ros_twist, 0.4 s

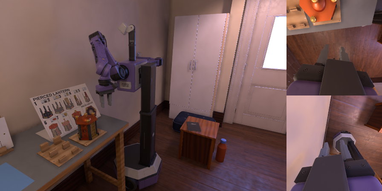R 270 -499 172, 0 0 -100, -97 -26 0, 36. L -34 586 243, 0 0 -100, -46 -89 0, 36. Base. Camera -535 1332 607, 32 -89 -33, -94 -34 1

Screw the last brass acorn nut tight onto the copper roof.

finished: true
